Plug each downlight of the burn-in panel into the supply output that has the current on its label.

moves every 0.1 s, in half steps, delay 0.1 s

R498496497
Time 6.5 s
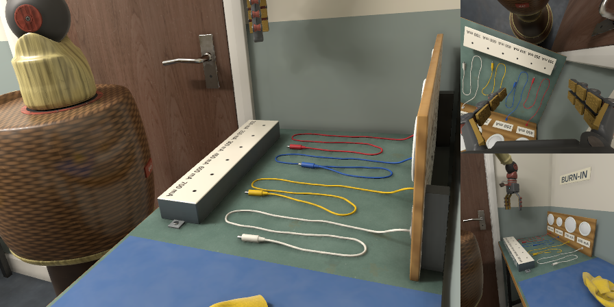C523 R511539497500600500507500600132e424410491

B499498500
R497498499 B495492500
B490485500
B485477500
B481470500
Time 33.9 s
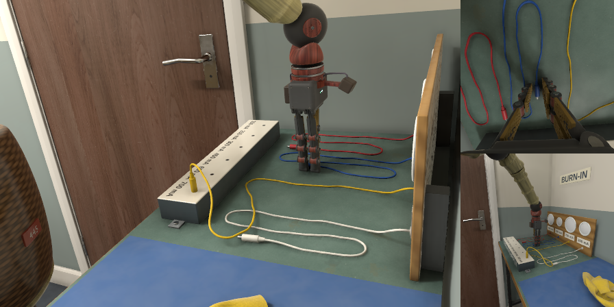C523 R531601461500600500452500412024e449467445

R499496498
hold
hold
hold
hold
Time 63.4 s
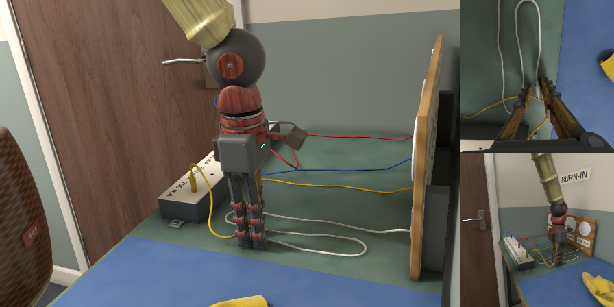C523 R498601399500600500464500407021e437445410

hold
hold
hold
hold
hold
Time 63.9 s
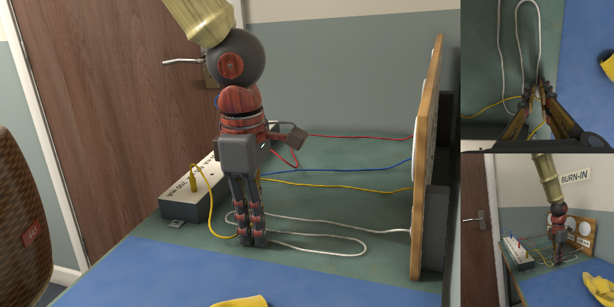C523 R498601399500600500464500407011e437446410

R501488497499500498500
R503476498498500494500
R505450497496500486500
R503426498493500481500
R499400498488500474500
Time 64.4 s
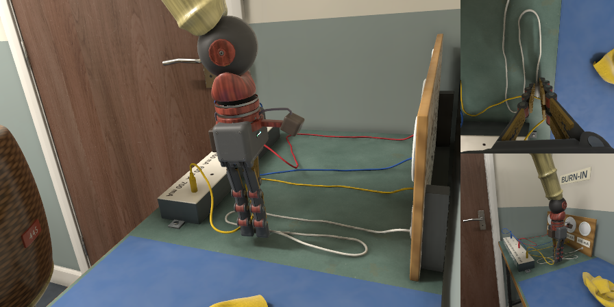C523 R499594398507600498464500407011e434441410

R494394502488500470500
R493410512488500470500
R494434520488500474500
R496450524489500479500
R499464524491500482500
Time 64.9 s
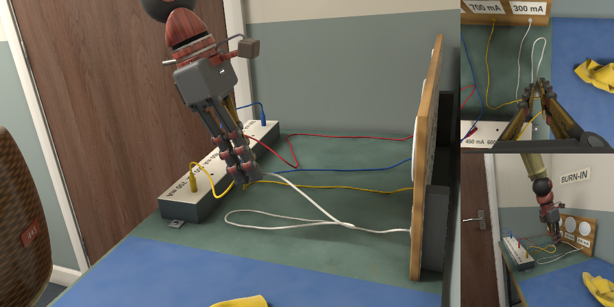C523 R498572401531594487464500407011e416423417

R498478527496500486500
R497488528497502488500
R495490529497502488500
R493490530494500487500e487506520
R493488530494500487500e488504522
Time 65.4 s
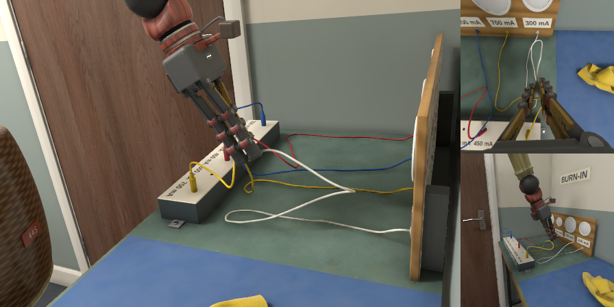C523 R498568409542589483463500407011e409420423

R495490537496500486500
R495488555494500480500
R493484571493500474500
R490482587489500469500
R491482601487498465500
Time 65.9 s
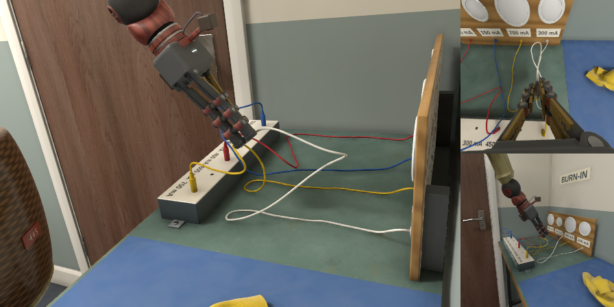C523 R496565423557579477463500407011e400422431

R491482608488498463500e491528568
R490482611488500463500
R489482609488500463500
R486484608486500464500
R475486602486498464500
